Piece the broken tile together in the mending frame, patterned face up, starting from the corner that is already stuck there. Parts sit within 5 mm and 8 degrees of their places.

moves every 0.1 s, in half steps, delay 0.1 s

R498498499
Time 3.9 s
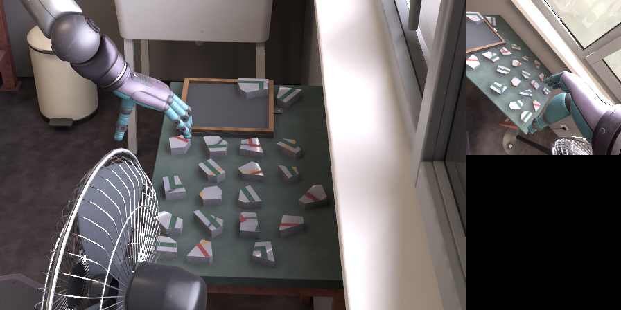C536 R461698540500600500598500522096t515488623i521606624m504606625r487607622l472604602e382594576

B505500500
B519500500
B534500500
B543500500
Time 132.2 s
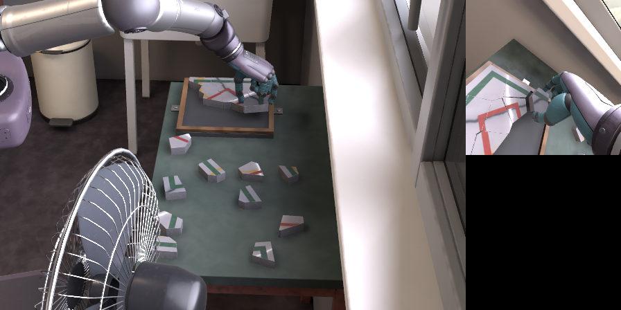C536 R514744636501600499600499493035t515513625i515580625m507545562r490542556l478542551e453649565

hold
hold
hold
R500498500
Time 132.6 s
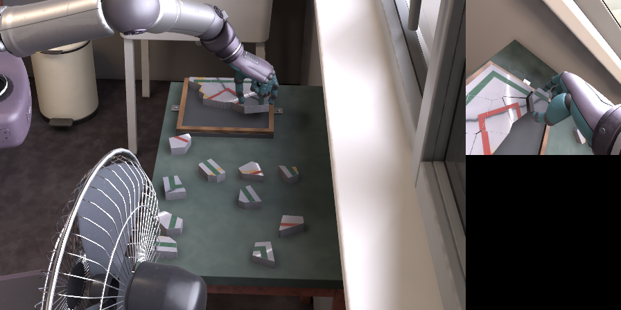C536 R515744636502600500600498493035t515513625i515580625m507545562r490542556l478542551e453649564

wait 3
R497500501498500499500
R497504501497500501500
R499510502
R498512499
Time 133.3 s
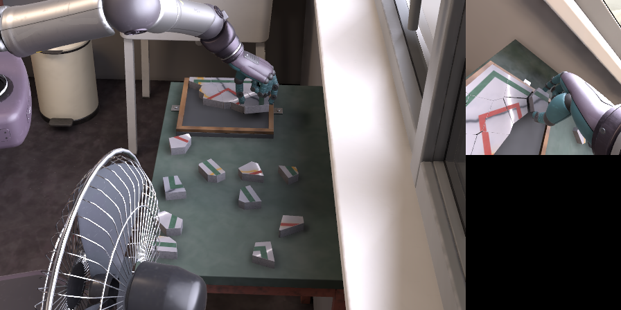C536 R515745636501600499600499493035t515513625i515580625m507545562r490542556l478542551e453649565

R498512499
R496510501
R496510501
R496510501
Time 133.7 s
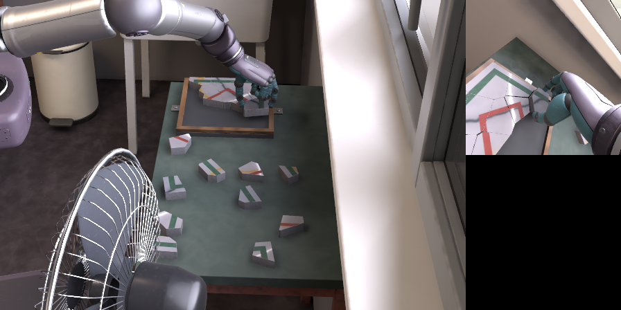C536 R514747636501600499600499493035t515513625i515580625m507545562r490542556l478542551e454651566

R498510499
R498510499
R498510499
R498510499
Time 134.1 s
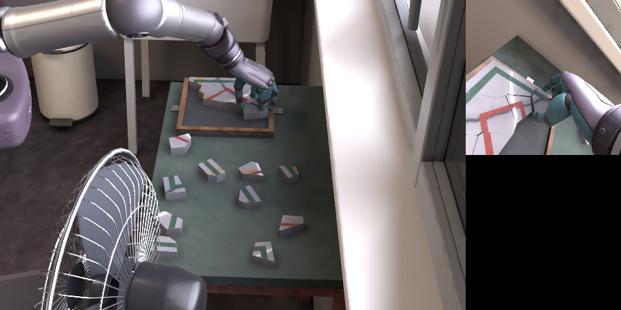C536 R514749636501600499600499493035t515513625i515580625m507545562r490542556l478542551e454652567

R500508500
R500504500
R500500500
R500498500
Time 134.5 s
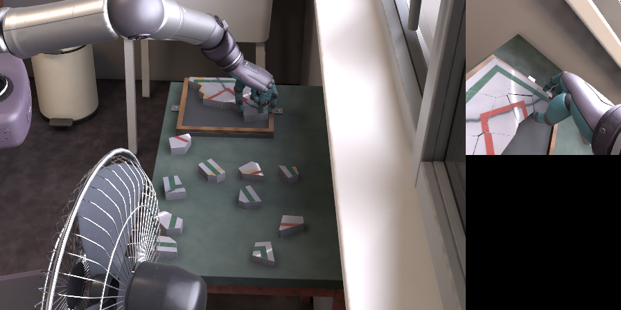C536 R514750637501600499600499493035t515513625i515580625m507545562r490542556l478542551e454653567

R500498500
R498500499
R498500499
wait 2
Rt500509499i501491499
Rt501500500i500500501
Rt500498500i500502500
Rt500496500i500504500
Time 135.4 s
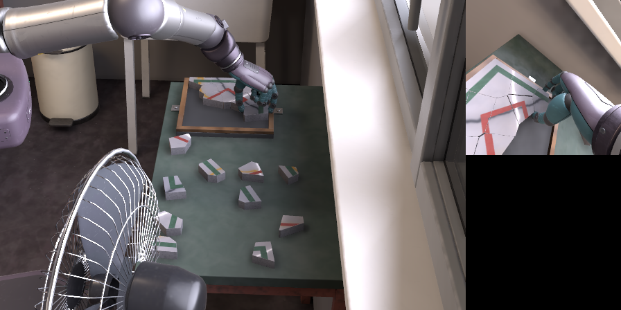C536 R514751637501600499600499493037t515511625i514581626m507545562r490542556l478542551e455653567

Rt500496500i500505500m500499503r500499502l500499501
Rm500499506r500497503l501497503
Rt500499500i501501500r500498506l501498505
Rm500500506r500499504
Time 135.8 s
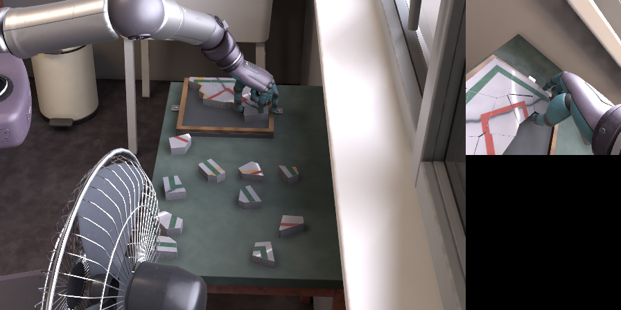C536 R514751637501600499600499493042t515508625i515586626m507544568r490540561l479539555e455653567

R498492499m500500506r500500503l500500502
R498482499m500499505r500500502l500500502
R497468497500502500500r500500502
R493454496500506500500r500500502l501500502e490474493
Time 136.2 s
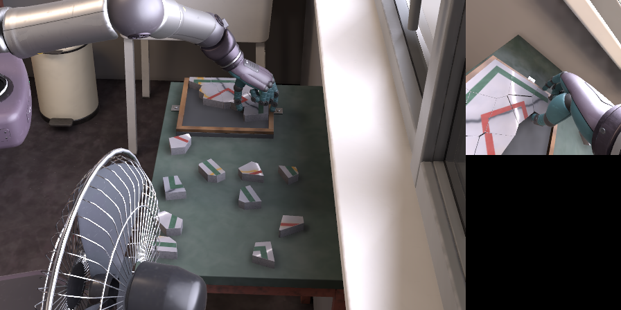C536 R514748637501600499600499493042t515508625i515585626m507543574r490540563l478539557e454651567

R479450487500516500500r500500502e488470492
R459454477501530498500r500500502l500500502e485464493
R433468460501550498500r500500502e486464498
R407480443501570498500l500500501e487468502
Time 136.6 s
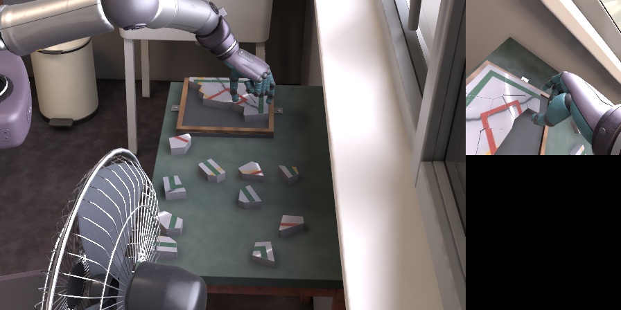C536 R509741633502600499598498478042t515508625i515585626m507543574r490540566l478539559e452645566

R386494430500588500500e492478506
R374504422500598500500e494484506
R369512418500602500500e499496504
R370518421498602499500e503506499
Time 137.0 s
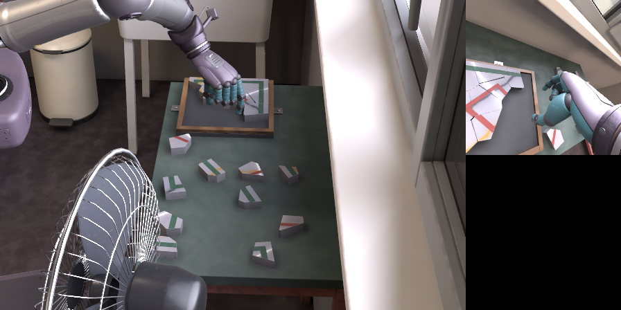C536 R490741621502600499573498432042t515508625i515585626m507543574r490540566l478539560e450642566

R383524427497592501500e506516494
R402528439497576501500e507520490
R429526454499556502500
R452522472499536502500
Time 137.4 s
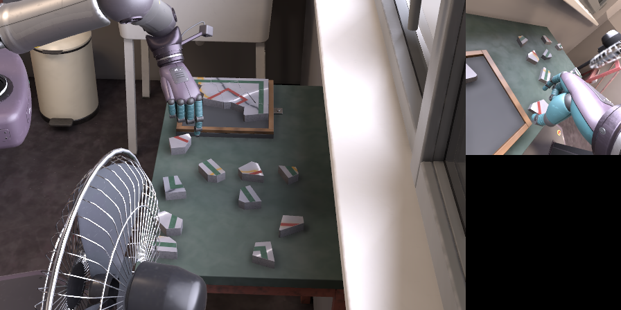C536 R473745610501600498535498406042t515508625i515585626m507543574r490540566l478539560e451644564

R475514486499520502500
R487508494
hold
hold
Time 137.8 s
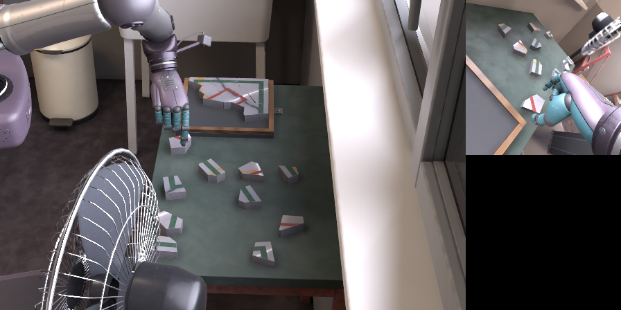C536 R469747608500600498526498404042t515508625i515585626m507543574r490540566l478539560e451646564

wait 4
R500508500t500501500i500499500
R501520498t500507500i500494500m500500499r500500499l500500499
R501530498t500502500i500499500m500501500r500501500l501500500
R501532498t500508499i500492499m500500499r500501498l501500499
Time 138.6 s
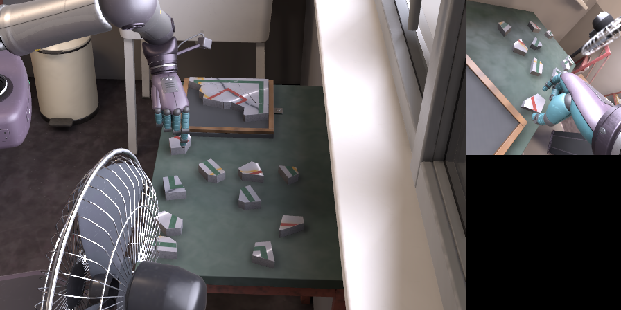C536 R470750608500600498526498404036t515512625i515582626m507543573r490540566l479539559e452647565

R500526500t500501500i500498500m500500501r500500501l500500501
R498516499t500499500i500501500e506518500
R498508499r500500501
hold
